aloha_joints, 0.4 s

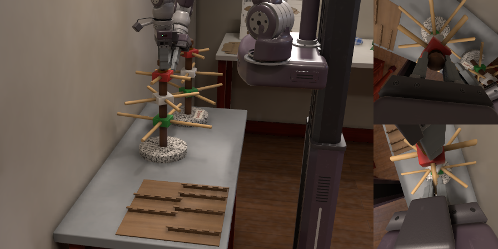R joints 8 25 31 110 71 37 -156, 398 -105 298, 8 57 -82, 99 -14 0, 11. L joints -32 24 29 89 0 38 -130, 408 -26 331, 0 0 -100, 32 -95 0, 36. Torso joints 872. Base. Camera 70 1538 763, 15 -91 -38, -99 -17 1
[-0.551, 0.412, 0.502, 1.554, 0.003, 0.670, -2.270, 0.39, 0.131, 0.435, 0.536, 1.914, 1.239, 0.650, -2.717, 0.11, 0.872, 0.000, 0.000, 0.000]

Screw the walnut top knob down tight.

[-0.550, 0.412, 0.502, 1.554, 0.005, 0.673, -2.592, 0.49, 0.129, 0.436, 0.535, 1.914, 1.234, 0.646, -2.713, 0.00, 0.871, 0.000, 0.000, 0.000]
